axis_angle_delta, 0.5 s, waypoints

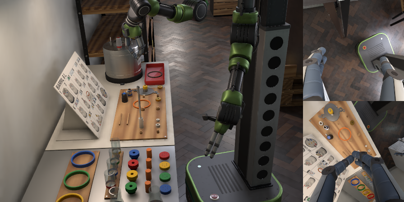R 488 -26 296, -10 7 -99, -74 66 12, 0, tips 0 -7 146, 12 5 147, -12 10 147. L 240 340 12, 21 -27 -94, -52 -84 12, 126, tips 0 75 145, 12 -74 147, -12 -74 147. Base. Camera 670 1498 868, -14 -87 -47, -98 19 -6

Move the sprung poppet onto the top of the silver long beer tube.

right position: 2.6 15.4 -1.5; rotation: 0.03 -0.04 1.00 9.2; thumb: 0.0 0.2 -0.1; index: 0.0 -0.1 -0.1; middle: 0.0 -0.3 -0.1
left position: 0.0 0.0 0.0; rotation: 0.93 0.38 -0.02 0.1
base: 0.0 0.0 0.0
